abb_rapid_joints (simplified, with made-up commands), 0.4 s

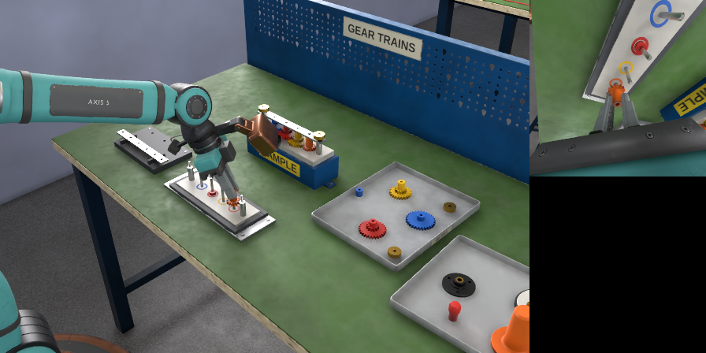R joints 32 -12 122 -16 55 48, 465 -317 73, 10 -33 -94, 96 29 0, 15. Camera -459 -861 834, 74 37 -56, 42 -91 -5
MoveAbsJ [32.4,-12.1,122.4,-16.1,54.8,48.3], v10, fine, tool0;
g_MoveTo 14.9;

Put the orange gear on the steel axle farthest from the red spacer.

MoveAbsJ [32.5,-11.8,123.4,-16.3,53.3,48.7], v30, fine, tool0;
g_MoveTo 0.0;
